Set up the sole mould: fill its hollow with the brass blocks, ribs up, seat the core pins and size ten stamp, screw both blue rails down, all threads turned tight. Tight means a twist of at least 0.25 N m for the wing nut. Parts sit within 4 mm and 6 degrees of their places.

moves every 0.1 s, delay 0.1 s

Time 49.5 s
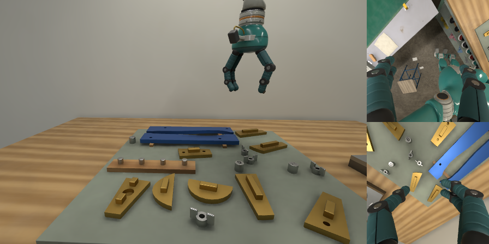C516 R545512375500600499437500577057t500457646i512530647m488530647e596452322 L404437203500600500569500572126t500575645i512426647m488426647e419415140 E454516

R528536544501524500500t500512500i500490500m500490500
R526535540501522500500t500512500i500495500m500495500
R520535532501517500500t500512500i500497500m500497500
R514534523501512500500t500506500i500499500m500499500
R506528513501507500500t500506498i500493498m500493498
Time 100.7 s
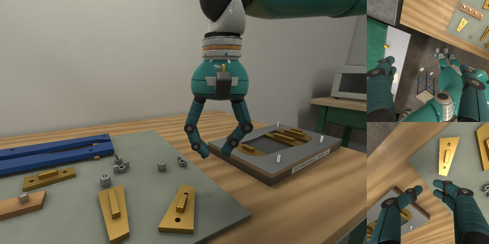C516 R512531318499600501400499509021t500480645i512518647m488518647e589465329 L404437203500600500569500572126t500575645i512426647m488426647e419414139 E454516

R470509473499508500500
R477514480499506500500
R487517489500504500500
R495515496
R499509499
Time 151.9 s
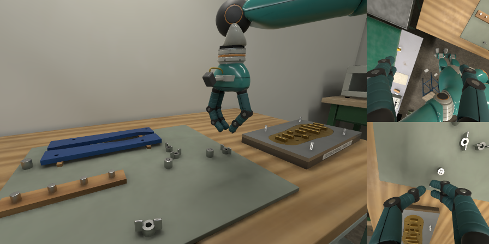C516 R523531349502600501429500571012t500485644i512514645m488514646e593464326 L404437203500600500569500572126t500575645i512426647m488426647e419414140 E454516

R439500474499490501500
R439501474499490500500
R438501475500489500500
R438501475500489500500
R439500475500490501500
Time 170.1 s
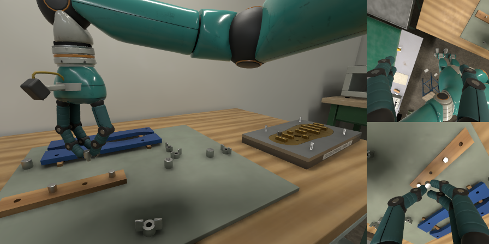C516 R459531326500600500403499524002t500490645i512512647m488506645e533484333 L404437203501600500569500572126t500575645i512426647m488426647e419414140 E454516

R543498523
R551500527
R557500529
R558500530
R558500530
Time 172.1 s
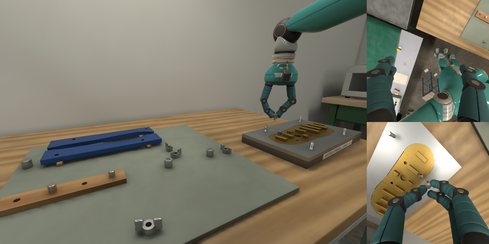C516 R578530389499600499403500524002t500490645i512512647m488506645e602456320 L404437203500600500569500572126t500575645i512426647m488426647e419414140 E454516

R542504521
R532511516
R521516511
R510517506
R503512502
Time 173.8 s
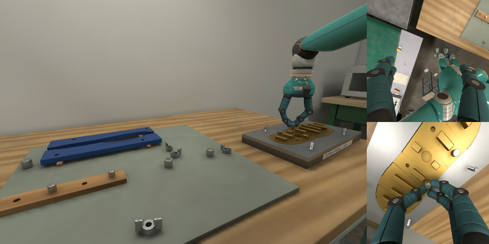C516 R593541395500600500403500524002t500490646i512512647m488506645e600466323 L404437203500600500569500572126t500575645i512426647m488426647e419414140 E454516

R500504502
R500503501
R500502500
R500501499
hold
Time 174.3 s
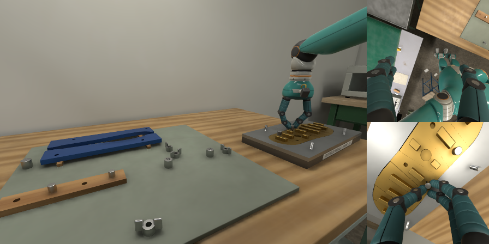C516 R593543396500600500403500524002t500490646i512512648m488506646e600468323 L404437203500600500569500572126t500575645i512426647m488426647e419414140 E454516

hold
R500502500
R500503500
hold
R500501500
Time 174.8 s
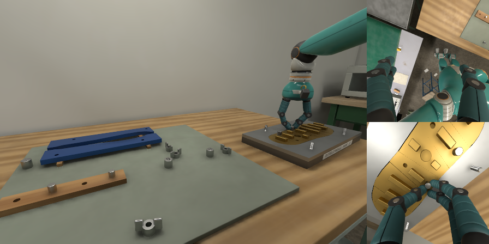C516 R593544395500600500403500524002t500490646i512512648m488506646e600468323 L404437203500600500569500572126t500575645i512426647m488426647e419414140 E454516

hold
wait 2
Rt500502499i500496499
Rt500501500i500499500
Rt500498500i500502500m500502500
Rt500497500i500503500m500503500
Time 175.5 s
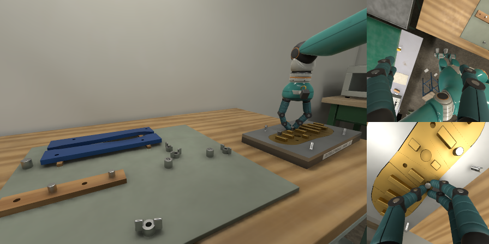C516 R593544396500600500403500524003t500489646i512513648m488506646e600468323 L404437203500600500569500572126t500575645i512426647m488426647e419414140 E454516

Rt500496500i500504500m500505500
Rt500493499i500508499m500509500
Ri500507499m500509501
Ri500503499
Ri500499500
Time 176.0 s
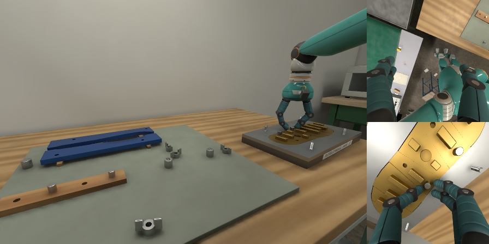C516 R593544395500600500403500524020t500481645i512520647m488517646e600468323 L404437203500600500569500572126t500575645i512426647m488426647e419414140 E454516

hold
R500496500i500498500m500501500
R500489500
R499480499
R496471498500502500500
R488472494500505500500
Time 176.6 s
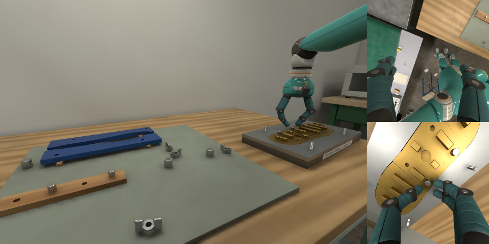C516 R593538395500600500403500524020t500481645i512519647m488518646e601464322 L404437203500600500569500572126t500575645i512426647m488426647e419414140 E454516

R477481488500508500500
R466492482500511500500
R456497477500515501500
R448500473500518501500
R443500470500520501500
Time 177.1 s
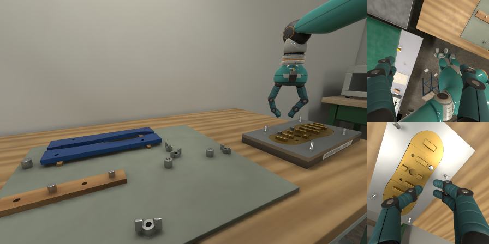C516 R576531386500600500410500544020t500481645i512518647m488518646e602453318 L404437203500600500569500572126t500575645i512426647m488426647e419414140 E454516

R441500469500521501500
R440500469500521501500
R440501469499521501500e492513510
R440501469499521501500e487518514
R440500469500521500500e483524516
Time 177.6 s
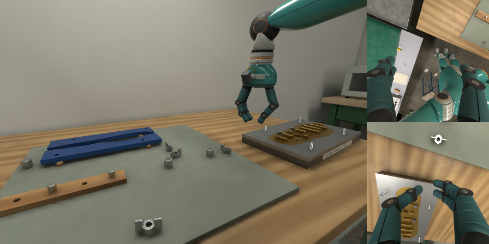C516 R548531371500600500430500571020t500481645i512518647m488518646e601455320 L404437203500600500569500572126t500575645i512426647m488426647e419414140 E454516

R441501468500521500500e476527519
R440500469500521501500
R440501469499521501500
R440500469499521500500
R441501468500521500500
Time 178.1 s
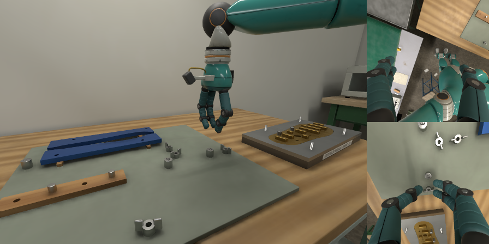C516 R516531354500600500461500592020t500481645i512518647m488518646e587469330 L404437203500600500569500572126t500575645i512426647m488426647e419414140 E454516

R441501468500521500500
R441500468500521501500
R441500468500521501500e443514505
R441500468500520500500e440511501
R440500469500520500500e438510496
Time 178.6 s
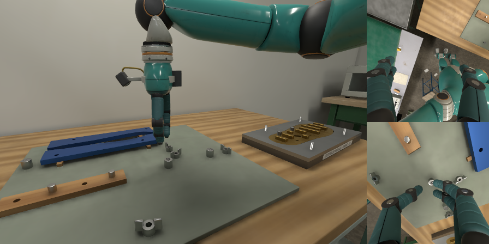C516 R484531336500600500499500600020t500481645i512518647m488518647e559481336 L404437203500600500569500572126t500575645i512426647m488426647e419414140 E454516

R441501468500521500500e439509491
R443500470500520501500
R447500472500519501500
R455503476501516501500
R465508481501512500500
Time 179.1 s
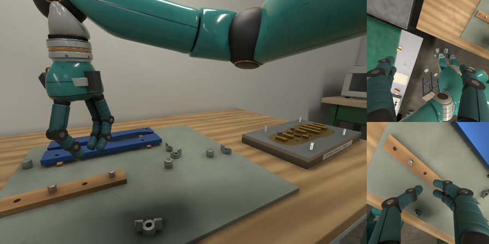C516 R454531320500600500535500594020t500481645i512518647m488518647e526485330 L404437203500600500569500572126t500575645i512426647m488426647e419414140 E454516

R478513488500508500500
R489515494500504501500
R496513498
R499507500
hold
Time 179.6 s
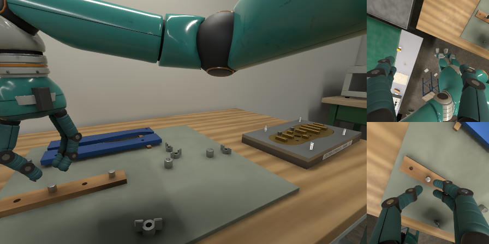C516 R443537314500600500547500588020t500481645i512518647m488518646e516489325 L404437203500600500569500572126t500575645i512426647m488426647e419414140 E454516

hold
hold
hold
R501505501
R501510502
R501515502
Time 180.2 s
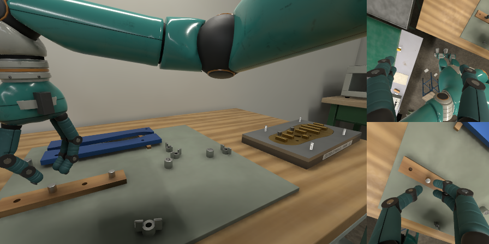C516 R443539314500600500547500588020t500481645i512518647m488518646e516490325 L404437203500600500569500572126t500575645i512426647m488426647e419414140 E454516

R501516501
R500514500
R500511500
hold
R500502500
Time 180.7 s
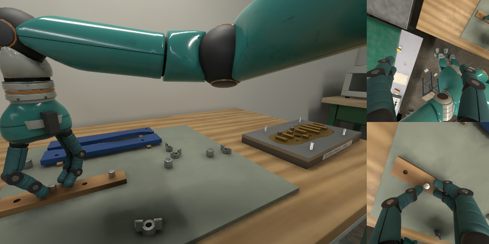C516 R443546314500600500547500588020t500481645i512518647m488518646e517493324 L404437203500600500569500572126t500575645i512426647m488426647e419414140 E454516

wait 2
Rt500504500i500495500m500496500
Ri500494500m500495500
Rt500504500m500495500
Rt500504500i500494500m500495500
Rt500504500i500494500m500495500
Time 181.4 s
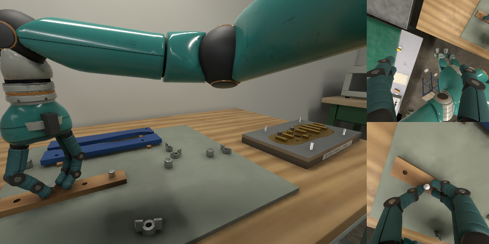C516 R443546314500600500547500588011t500485645i512513647m488513647e517493324 L404437203500600500569500572126t500575645i512426647m488426647e419414140 E454516

Rt500504500i500494500m500495500
Rt500499500i500499499m500495500
Rm500495500
Rt500504498i500495498m500499499
Rt500507498i500494499m500499499
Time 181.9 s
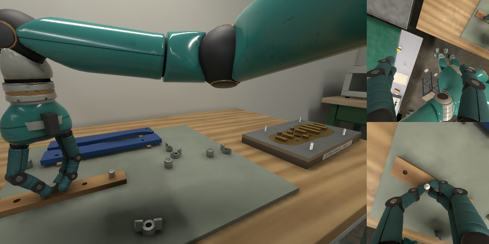C516 R443546314500600500547500588007t500485646i512511647m488507647e517493324 L404437203500600500569500572126t500575645i512426647m488426647e419414140 E454516

R500499500i500494499
R500494500i500494498
R500488500i500493497
R501477500e499486504
R503470500500501500500t500504499e501482506
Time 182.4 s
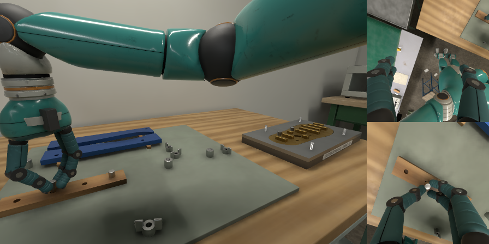C516 R443543314500600500547500588003t500488645i512511648m488506646e517492324 L404437203500600500569500572126t500575645i512426647m488426647e419414140 E454516

R512471505500502500500
R523478509500503500500
R535488513500505500500
R544496516500506500500
R553500520499508499500
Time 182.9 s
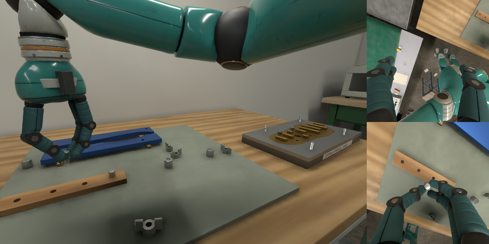C516 R452531318499600501551500586004t500488646i512511648m488506646e525486330 L404437203500600500569500572126t500575645i512426647m488426647e419414140 E454516

R559500522499509499500
R563500523500509500500
R563500523500508500500
R563500523499509499500
R563500524499509499500e565478494
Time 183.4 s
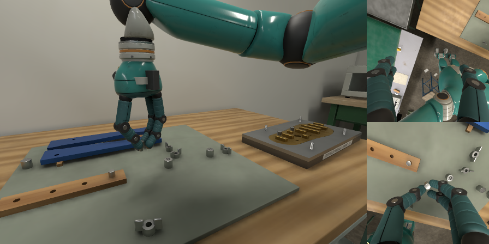C516 R487531331499600500565500576004t500488646i512511648m488506646e564483335 L404437203501600500569500572126t500575645i512426647m488426647e419414140 E454516

R562500524500509500500
R562499523500509500500
R563499523500509499500
R564499524500508499500
R563500524500508500500
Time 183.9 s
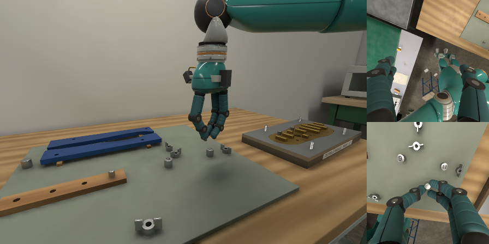C516 R520531344500600500577500564004t500488646i512511648m488506646e595464325 L404437203500600500569500572126t500575645i512426647m488426647e419414140 E454516

R563499524500509500500
R563499523500509500500
R563499523500509500500
R564499524501509499500e502465478
R563499524501509499500
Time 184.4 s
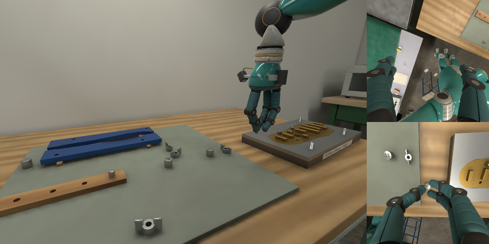C516 R554531356500600500586500551004t500488646i512511648m488506646e603437310 L404437203501600500569500572126t500575645i512426647m488426647e419414140 E454516

R559499522500508500500
R553501519500507500500
R542507515500506499500
R531513511500504499500
R518517506
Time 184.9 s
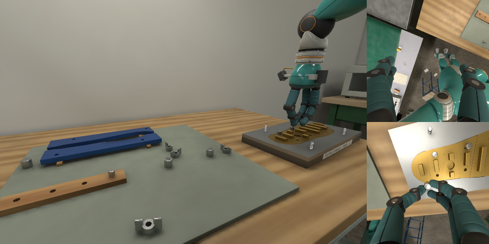C516 R580532366500600500592500539004t500488646i512511648m488506646e604434307 L404437203500600500569500572126t500575645i512426647m488426647e419414140 E454516

R507516503501501500500
R502510500
hold
hold
hold
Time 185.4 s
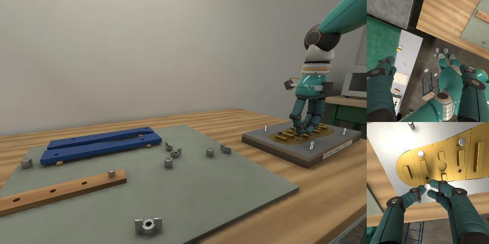C516 R585538368500600500593500537004t500488646i512511648m488506646e604437309 L404437203500600500569500572126t500575645i512426647m488426647e419414140 E454516

hold
R499503502
R499506503
R499507504
R499507504
R500506501
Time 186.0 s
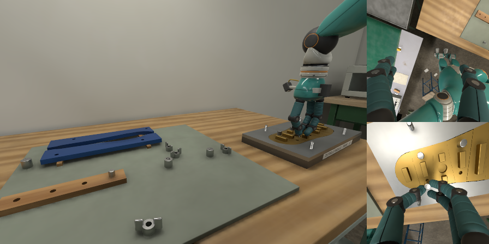C516 R584540369500600500593500537004t500488646i512511648m488506646e604439310 L404437203500600500569500572126t500575645i512426647m488426647e419414140 E454516

R501504499
R501503498
R501503498
R500504499
R499503501
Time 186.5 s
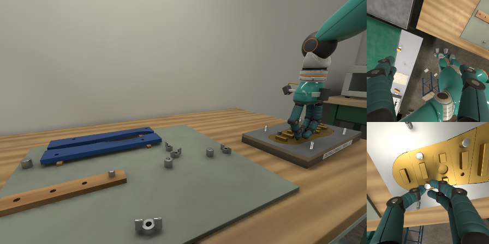C516 R585542369500600500593500537004t500488646i512511647m488506646e604440311 L404437203500600500569500572126t500575645i512426647m488426647e419414140 E454516

hold
hold
R500500500
hold
hold
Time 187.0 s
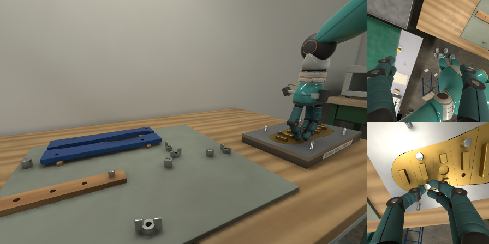C516 R584543369500600500593500537004t500488646i512511647m488506646e604441311 L404437203500600500569500572126t500575645i512426647m488426647e419414140 E454516

R500502500
R500503500
hold
R500501500
hold
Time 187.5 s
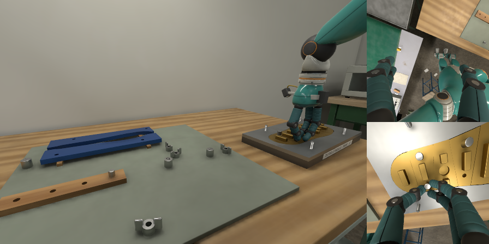C516 R584544369500600500593500537004t500488646i512511647m488506646e604441312 L404437203500600500569500572126t500575645i512426647m488426647e419414140 E454516

Ri500494498
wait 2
Rt500502499i500497499
Rt500499500i500499500
Rt500498500i500502500m500502500
Rt500497500i500503500m500503500
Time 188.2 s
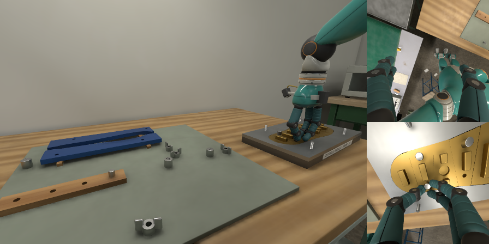C516 R584544369500600500593500537005t500486646i512511648m488506646e604441312 L404437203500600500569500572126t500575645i512426647m488426647e419414140 E454516

Rt500497500i500504500m500505500
Rt500493500i500508500m500510501
Ri500506500
Ri500503499
Rt500499499m500503500
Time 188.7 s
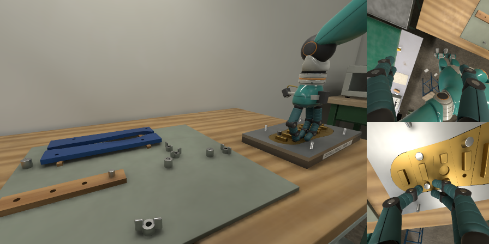C516 R585544369500600500593500537019t500480646i512518648m488515647e604441312 L404437203500600500569500572126t500575645i512426647m488426647e419414140 E454516

hold
R500496500t500501500m500501500
R500489500t500502500
R498480499
R495471498
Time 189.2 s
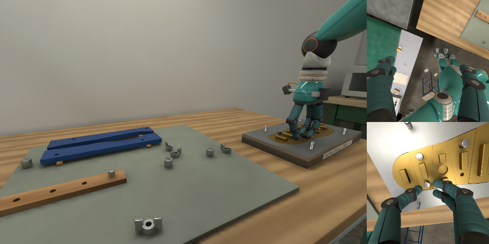C516 R584541369500600500593500537021t500480645i512518647m488517647e604440311 L404437203500600500569500572126t500575645i512426647m488426647e419414140 E454516

R488472496500498500500
R477481492499496500500
R464491487499494500500
R453497484500492500500
R444500481500491500500
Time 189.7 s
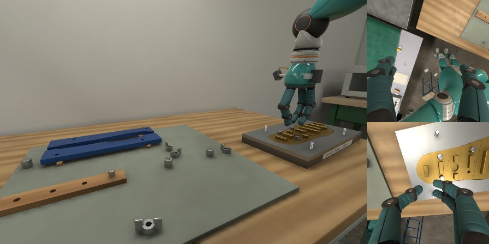C516 R572530365500600500590500544020t500481645i512518647m488517647e604434308 L404437203500600500569500572126t500575645i512426647m488426647e419414140 E454516

R439501479499490500500
R437501479499490500500
R436501478500490501500
R436501478500489501500
R437501478500489500500
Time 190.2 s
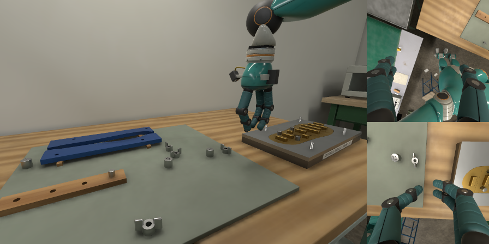C516 R540530353500600500580500560020t500481645i512518647m488517647e602447316 L404437203500600500569500572126t500575645i512426647m488426647e419414140 E454516

R436501478500490500500e466556531
R436500478499490500500
R436500478499489500500
R437502477500489500500
R436500477500489500500
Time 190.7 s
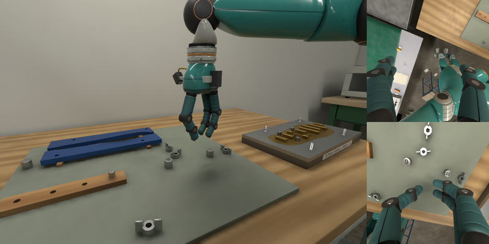C516 R506531341500600500567500575020t500481645i512518647m488517647e583476331 L404437203500600500569500572126t500575645i512426647m488426647e419414140 E454516

R437500478500490500500
R439501479500490501500
R443501480500490501500
R452503483500492500500
R463508487500494500500
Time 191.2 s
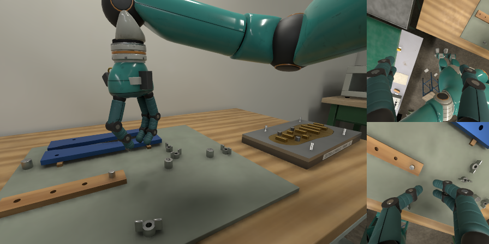C516 R474531329500600500551500586020t500481645i512518647m488517647e550486335 L404437203500600500569500572126t500575645i512426647m488426647e419414140 E454516

R476513492501496501500
R489516496
R497513498
hold
R500501500
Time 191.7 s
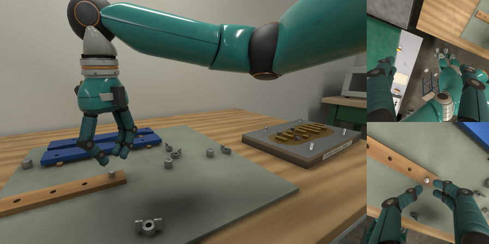C516 R465537326500600501548500588020t500481645i512518647m488517647e538490333 L404437203500600500569500572126t500575645i512426647m488426647e419414140 E454516

hold
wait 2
R500505500
R500511500500499500500
R500515500e501504500
R500516500
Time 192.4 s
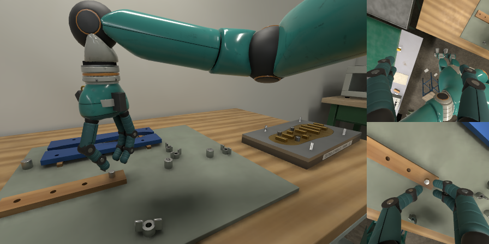C516 R465540326500600500547500588020t500481645i512518647m488517647e539492332 L404437203500600500569500572126t500575645i512426647m488426647e419414140 E454516

R500514500
R500511500
hold
R501502500
hold
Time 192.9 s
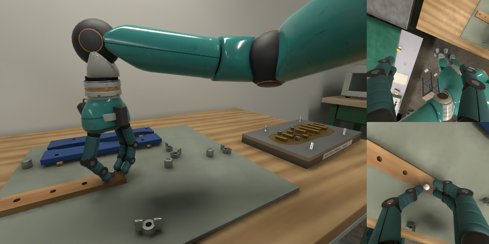C516 R465546326500600501547500588020t500481645i512518647m488517647e539494332 L404437203500600500569500572126t500575645i512426647m488426647e419414140 E454516

R500500500
Rt500504500i500496500m500496500
Ri500495500m500495500
Rt500504500i500495500m500495500
Rt500505500i500495500m500495500
Ri500495500m500495500
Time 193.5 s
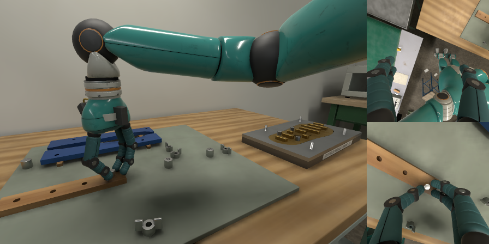C516 R465546326500600501547500588011t500485645i512513647m488513647e539494332 L404437203500600500569500572126t500575645i512426647m488426647e419414140 E454516

Rt500505500i500495500m500495500
Rt500499500i500500499m500495500
Rt500501500i500498499m500499500
Rt500505498i500495498m500498499
hold
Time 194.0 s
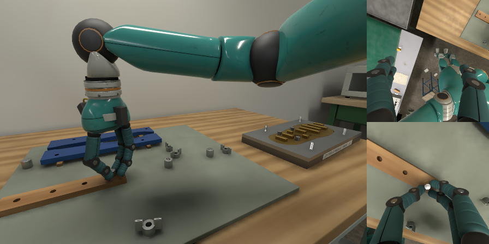C516 R465546326500600501547500588005t500487646i512512647m488507647e539494332 L404437203500600500569500572126t500575645i512426647m488426647e419414140 E454516

R500499500m500498499
R500495500i500494498
R500488500
R501478500
R502470501
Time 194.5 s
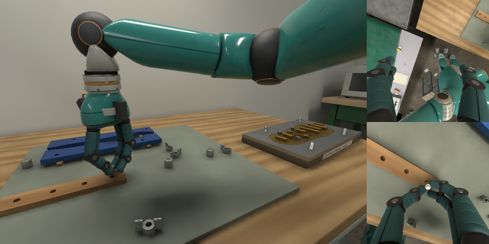C516 R465541326500600500547500588003t500488646i512512647m488505646e539491333 L404437203500600500569500572126t500575645i512426647m488426647e419414140 E454516

R510470504500502500500
R521477508499504500500
R532487512499505500500
R541496516500506499500
R551500519500507499500
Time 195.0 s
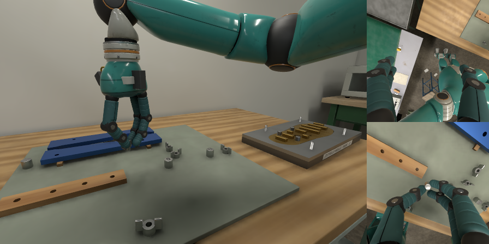C516 R478531331500600500553500585003t500488646i512512647m488505646e551486335 L404437203501600500569500572126t500575645i512426647m488426647e419414140 E454516

R558500522500508500500e560484499
R561500523500509500500
R562500523499509500500
R561499523499509500500
R561499523500509500500
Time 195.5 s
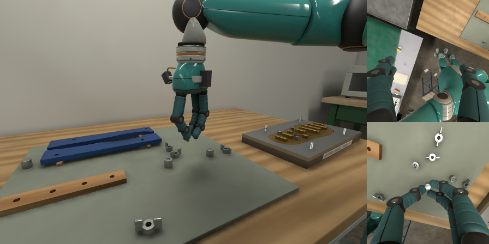C516 R510531344500600500566500575003t500488646i512511647m488505646e584475331 L404437203501600500569500572126t500575645i512426647m488426647e419414140 E454516

R562500523500509499500
R562500523500509499500
R562499524500509500500
R561499524500509500500
R561499523501509500500
